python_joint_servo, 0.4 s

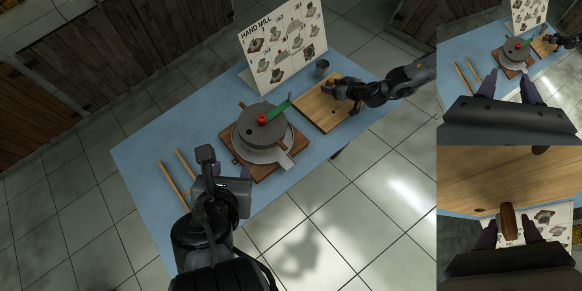R joints 58 74 -114 90 10 -47 121, 468 -612 70, 61 -53 -59, 65 76 0, 52. L joints 107 22 -102 76 -44 26 -95, 637 -27 442, 19 -65 -73, -96 -27 -1, 50. Torso joints 455. Base. Camera 539 77 867, 31 -31 -90, -90 -39 -18
right.servo_j([1.007, 1.299, -1.991, 1.579, 0.173, -0.829, 2.108])
right.gripper.move(0.052)
left.servo_j([1.864, 0.392, -1.776, 1.329, -0.766, 0.460, -1.654])
left.gripper.move(0.050)
torso.move(0.455)
base.move(0.000, 0.000, 0.000)

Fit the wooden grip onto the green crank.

right.servo_j([1.003, 1.289, -1.988, 1.560, 0.167, -0.820, 2.116])
right.gripper.move(0.012)
